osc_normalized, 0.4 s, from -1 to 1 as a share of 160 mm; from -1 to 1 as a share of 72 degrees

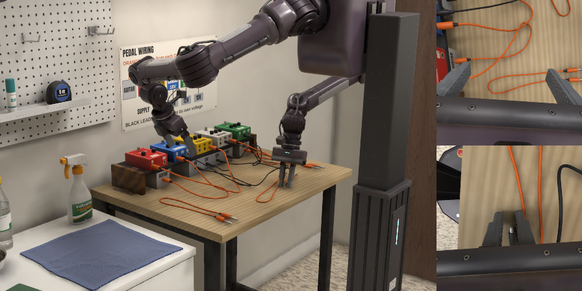R 259 -50 15, -7 30 -95, 98 22 -1, 18. L 445 265 182, -10 -46 -88, -98 21 0, 110. Base. Camera -833 1639 741, 61 -74 -28, -77 -64 1

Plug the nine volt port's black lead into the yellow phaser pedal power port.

[0.019, -0.054, -0.001, 0.000, 0.000, 0.000, 0.67, 0.000, 0.000, 0.000, 0.000, 0.000, 0.000, -1.00, 0.000, 0.000, 0.000]
